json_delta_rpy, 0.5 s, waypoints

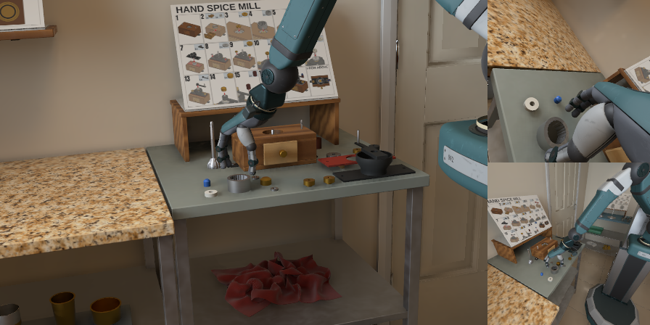R 380 -487 897, 0 0 -100, 53 -85 0, 67, tips 15 6 124, 21 88 126, 4 88 125. Base. Camera 668 751 1273, -23 -93 -28, -97 25 -5

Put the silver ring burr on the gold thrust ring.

{"arm": {"position": {"x": 0.3, "y": -0.7, "z": -30.1}, "rotation": {"roll": -0.1, "pitch": 0.1, "yaw": -0.1}, "thumb": {"thumb_x": 0.1, "thumb_y": -0.4, "thumb_z": 0.0}, "index": {"index_x": 0.0, "index_y": 0.2, "index_z": 0.0}, "middle": {"middle_x": 0.0, "middle_y": -0.3, "middle_z": 0.0}}}
